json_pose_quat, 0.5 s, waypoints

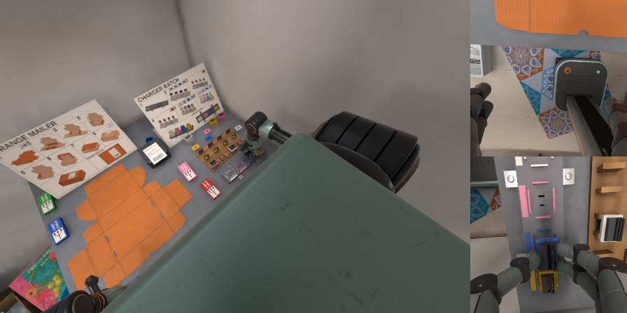R 375 -412 79, 7 1 -100, 100 0 7, 17, tips 0 -18 145, 12 16 146, -12 17 146. L 250 269 141, 0 0 -100, 0 -100 0, 126, tips 0 75 145, 12 -74 147, -12 -74 147. Base. Camera 98 -48 816, 36 -35 -86, -69 -72 0
{"right": {"position": [0.375, -0.412, 0.079], "rotation": [0.021, 0.708, 0.705, 0.027], "gripper": 0.017, "thumb": [0.000, -0.018, 0.145], "index": [0.012, 0.016, 0.146], "middle": [-0.012, 0.017, 0.146]}, "left": {"position": [0.250, 0.269, 0.141], "rotation": [0.000, -1.000, 0.000, 0.000], "gripper": 0.126, "thumb": [0.000, 0.075, 0.145], "index": [0.012, -0.074, 0.147], "middle": [-0.012, -0.074, 0.147]}, "base": [0.000, 0.000, 0.000]}

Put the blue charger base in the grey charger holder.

{"right": {"position": [0.372, -0.414, 0.064], "gripper": 0.003, "thumb": [0.000, -0.011, 0.143], "index": [0.012, 0.011, 0.145], "middle": [-0.012, 0.012, 0.145]}}
